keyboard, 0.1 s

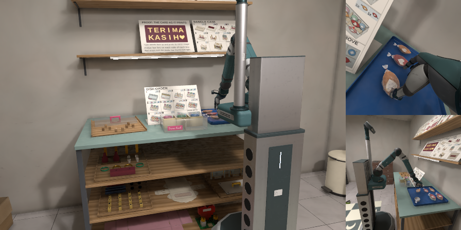R 330 385 1890, -11 99 1, -3 -1 100, 51, tips 15 2 125, 15 92 125, 6 44 74. Base. Camera 466, -1 22 98, 100 3 0

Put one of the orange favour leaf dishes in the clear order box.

> f2
